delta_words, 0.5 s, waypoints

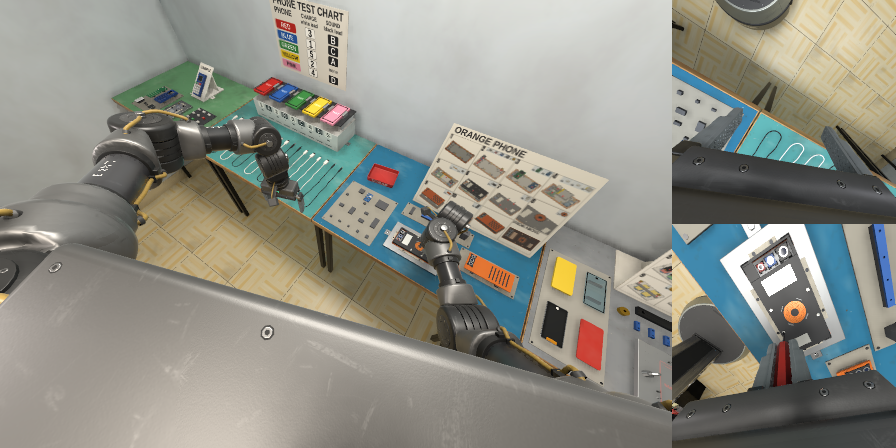R 330 749 345, 0 100 0, 77 0 64, 16. L -179 671 480, 0 100 0, -97 0 26, 110. Base. Camera 841, 0 86 51, 100 0 0

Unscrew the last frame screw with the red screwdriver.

R right 1 down 2 away 2 ccw 62 close 15 L away 1 B500500500
